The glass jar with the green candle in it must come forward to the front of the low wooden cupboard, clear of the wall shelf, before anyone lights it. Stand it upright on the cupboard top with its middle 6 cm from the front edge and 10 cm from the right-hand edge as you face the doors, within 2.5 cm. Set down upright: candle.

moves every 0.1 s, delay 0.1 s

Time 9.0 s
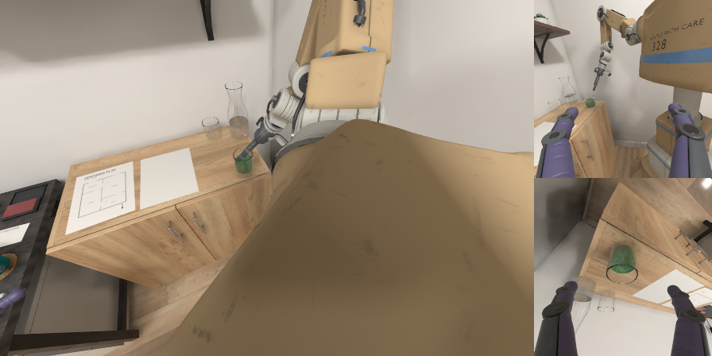C551 R487613377458585532439500421126t500425646i500574646e530498359 L415587248578507562561509422126t500575646i500426647e401558164

hold
hold
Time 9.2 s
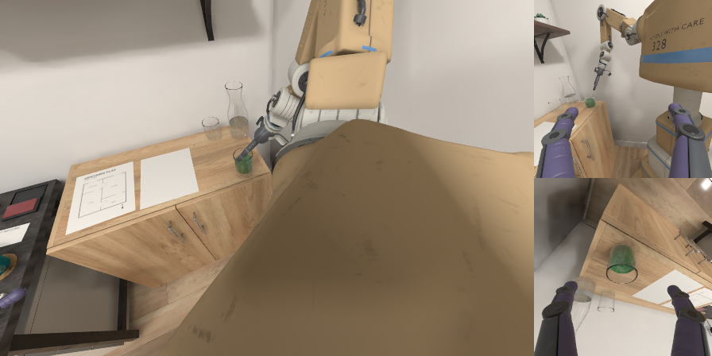C551 R487613377459585532439500421126t500425646i500574646e530498359 L415587247578507562561509422126t500575646i500426647e401558164

hold
hold
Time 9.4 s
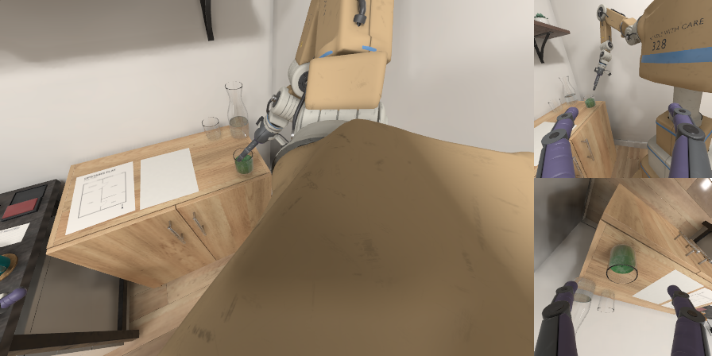C551 R487614377458585532439500421126t500425646i500574646e530498359 L415587247578507562561509422126t500575646i500426647e401558164

hold
hold
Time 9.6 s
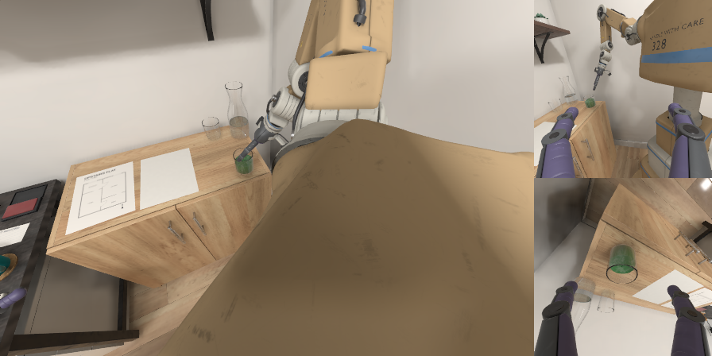C551 R487614377458585532439500421126t500425646i500574646e530498359 L415587247578507562561509422126t500575646i500426647e401558164

hold
hold
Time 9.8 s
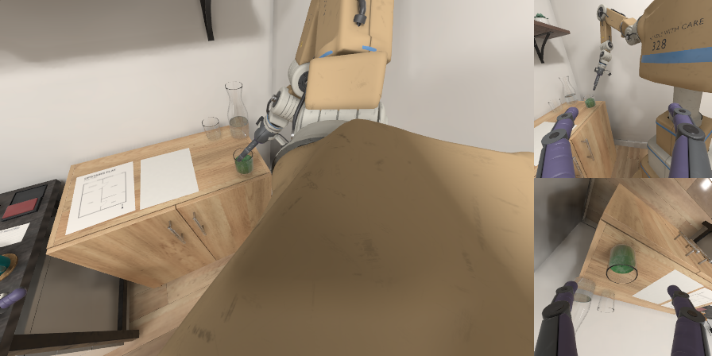C551 R487614377458585532439500421126t500425646i500574646e530498359 L415587247578507562561509422126t500575646i500426647e401558164

hold
